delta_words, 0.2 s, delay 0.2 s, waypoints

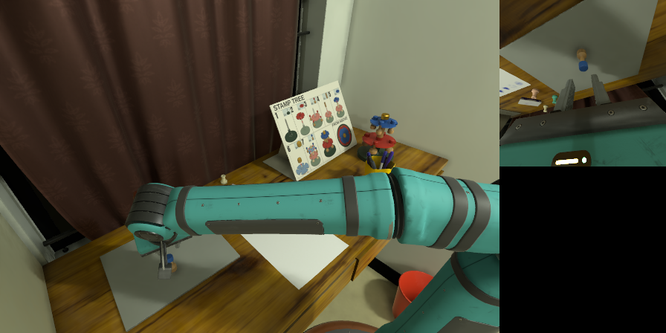R -220 519 426, -20 90 40, -89 0 -46, 32. Camera 617, -2 56 83, 100 4 0

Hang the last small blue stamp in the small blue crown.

R left 6 down 7 near 2 tipaway 0
